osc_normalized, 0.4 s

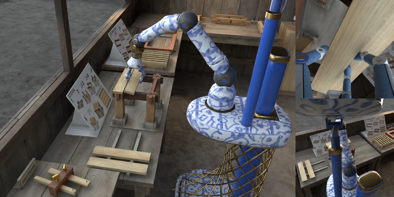R 572 -149 992, 16 0 -99, 99 0 16, 53, tips 0 -49 147, 19 20 143, -19 20 144. Base. Camera 254 1371 1816, 12 -84 -53, -99 -16 3

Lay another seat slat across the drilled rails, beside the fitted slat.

[-0.002, 0.003, 0.012, 0.000, 0.000, 0.000, 0.19, 0.000, -0.144, 0.022, 0.063, 0.075, 0.024, -0.057, 0.074, 0.024, 0.000, 0.000, 0.000]
